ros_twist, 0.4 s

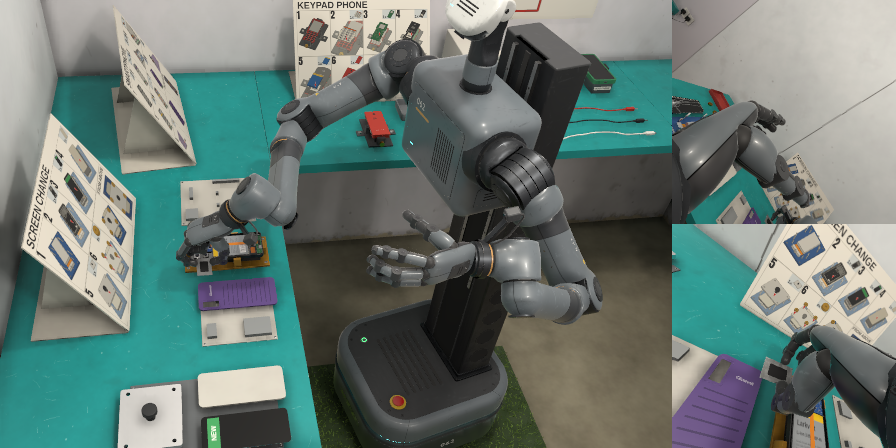R 644 -26 57, 6 -1 -100, 93 -36 6, 13, tips 17 25 108, 26 64 109, 6 44 69, -13 41 62. L 392 318 380, 60 -79 10, -80 -60 -1, 96, tips 17 13 122, 29 -106 124, 6 -107 125, -18 -107 121. Base. Camera 854 1019 1164, -33 -66 -68, -92 39 7

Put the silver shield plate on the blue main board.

right_twist: {linear: {x: -0.026, y: -0.177, z: -0.022}, angular: {x: -0.02, y: -0.08, z: 0.01}}
right_gripper: {position: 0.011}
right_thumb: {thumb_x: 0.000, thumb_y: 0.000, thumb_z: 0.000}
right_index: {index_x: 0.000, index_y: 0.000, index_z: 0.000}
right_middle: {middle_x: 0.000, middle_y: 0.000, middle_z: 0.000}
right_ring: {ring_x: 0.000, ring_y: 0.000, ring_z: 0.000}
left_twist: {linear: {x: 0.000, y: 0.000, z: 0.000}, angular: {x: 0.00, y: 0.00, z: 0.00}}
left_gripper: {position: 0.096}
left_thumb: {thumb_x: 0.000, thumb_y: 0.000, thumb_z: 0.000}
left_index: {index_x: 0.000, index_y: 0.000, index_z: 0.000}
left_middle: {middle_x: 0.000, middle_y: 0.000, middle_z: 0.000}
left_ring: {ring_x: 0.000, ring_y: 0.000, ring_z: 0.000}
cmd_vel: {linear: {x: 0.000, y: 0.000}, angular: {z: 0.000}}
